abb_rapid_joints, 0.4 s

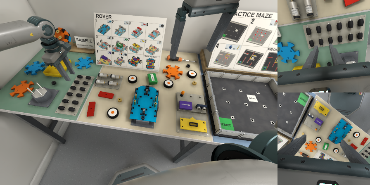R joints 125 59 -98 126 -62 98 -112, 433 -293 327, 0 0 -100, 0 100 0, 128. L joints 93 30 -103 78 -85 80 -68, 707 203 77, -1 0 -100, -90 43 1, 40. Torso joints 656. Base. Camera 127 -21 587, 57 -16 -80, -27 -96 0
T_ROB_R: MoveAbsJ [125.4,58.8,-97.6,125.9,-62.0,97.6,-112.2], vmax, fine, tool0;
T_ROB_R: g_MoveTo 128.0;
T_ROB_L: MoveAbsJ [92.6,29.9,-102.5,78.2,-85.2,79.9,-67.9], vmax, fine, tool0;
T_ROB_L: g_MoveTo 40.4;
Set_torso [656.0];
Set_base [0.0,0.0,0.0];

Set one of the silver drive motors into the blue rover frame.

T_ROB_L: MoveAbsJ [91.3,29.5,-102.9,77.6,-86.3,78.2,-62.9], vmax, fine, tool0;
